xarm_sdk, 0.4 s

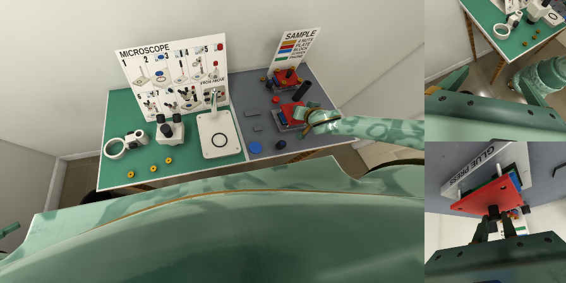R 417 -465 87, 70 -28 -66, 37 93 0, 27. L 201 590 148, 53 -52 -67, -71 -71 -1, 110. Base. Camera 107 -12 619, 39 -8 -92, -19 -98 0
right.set_servo_cartesian([417.2, -465.3, 87.3, -179.7, 48.9, 158.7])
right.set_gripper_position(207)
left.set_servo_cartesian([201.5, 590.4, 148.2, -179.4, -48.2, -45.4])
left.set_gripper_position(850)
base.move(0.0, 0.0, 0.0)

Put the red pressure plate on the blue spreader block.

right.set_servo_cartesian([417.0, -465.1, 77.6, -179.7, 48.9, 158.7])
right.set_gripper_position(0)
left.set_servo_cartesian([201.3, 590.6, 148.1, -179.4, -48.2, -45.4])
base.move(-0.1, -0.1, 0.0)
